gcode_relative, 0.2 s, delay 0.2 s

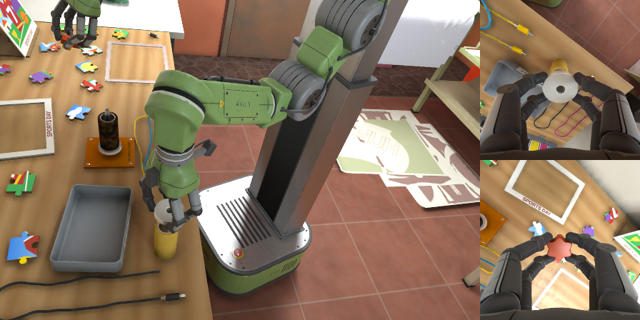R 585 -254 194, 37 -5 -93, 35 -92 19, 19, tips 19 -18 145, 18 16 145, -18 15 144, -18 -16 145. L 544 306 140, 0 -1 -100, -23 97 -1, 38, tips 19 28 146, 18 -27 146, -18 -26 146, -18 26 146. Base. Camera 737 692 706, -47 -55 -68, -85 50 18

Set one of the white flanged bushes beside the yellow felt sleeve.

T1 G91 G1 X0.0 Y-0.3 Z-0.1 A0.0 B0.0 C0.0 S3.7
T2 G91 G1 X-0.1 Y-0.4 Z0.2 A0.0 B0.0 C0.0 S23.4
T2 M100 (index) 1.0 -0.3 1.0
T2 M100 (middle) 1.0 -1.3 1.1
T2 M100 (ring) 1.0 0.7 0.3
